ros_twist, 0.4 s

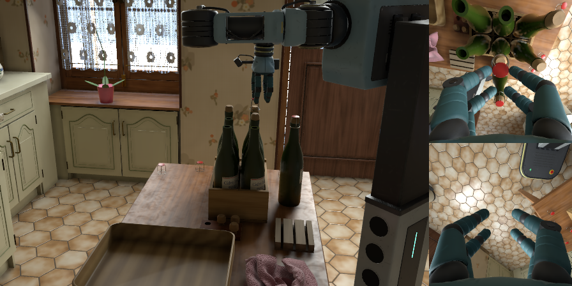R 308 -441 393, 0 0 -100, -10 99 0, 33, tips 19 -25 131, 19 25 131, -19 25 131, -19 -25 131. L 330 144 370, 0 1 -100, 82 -57 0, 25, tips 18 20 131, 19 -21 131, -19 -14 129, -19 13 129. Base. Camera -685 1125 724, 74 -58 -34, -61 -79 1

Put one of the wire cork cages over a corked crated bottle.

right_twist: {linear: {x: 0.000, y: 0.000, z: 0.000}, angular: {x: 0.00, y: 0.00, z: 0.00}}
right_gripper: {position: 0.033}
right_thumb: {thumb_x: 0.000, thumb_y: 0.000, thumb_z: 0.000}
right_index: {index_x: 0.000, index_y: 0.000, index_z: 0.000}
right_middle: {middle_x: 0.000, middle_y: 0.000, middle_z: 0.000}
right_ring: {ring_x: 0.000, ring_y: 0.000, ring_z: 0.000}
left_twist: {linear: {x: 0.000, y: -0.002, z: -0.020}, angular: {x: 0.00, y: 0.00, z: 0.00}}
left_gripper: {position: 0.010}
left_thumb: {thumb_x: 0.000, thumb_y: 0.000, thumb_z: 0.000}
left_index: {index_x: 0.000, index_y: 0.000, index_z: 0.000}
left_middle: {middle_x: 0.000, middle_y: 0.000, middle_z: 0.000}
left_ring: {ring_x: 0.000, ring_y: 0.000, ring_z: 0.000}
cmd_vel: {linear: {x: 0.000, y: 0.000}, angular: {z: 0.000}}
